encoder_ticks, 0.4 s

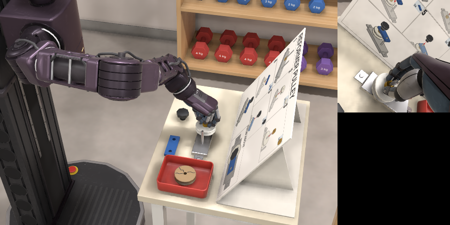R joints 110 28 -127 119 50 -64 109, 495 -63 51, 2 0 -100, 100 -5 2, 10, tips 14 27 105, 21 49 106, 5 51 106, -9 36 47, -18 35 43. Torso joints 572. Base. Camera 643 -1116 1063, -17 72 -68, 98 21 -3
3301,2366,600,3403,2613,1322,3289,10,14,27,105,21,49,106,5,51,106,-9,36,47,-18,35,43,572,0,0,2048

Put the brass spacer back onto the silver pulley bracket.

3340,2378,612,3418,2656,1318,3265,33,13,14,104,21,64,105,6,64,105,-9,36,49,-18,35,45,572,0,0,2048
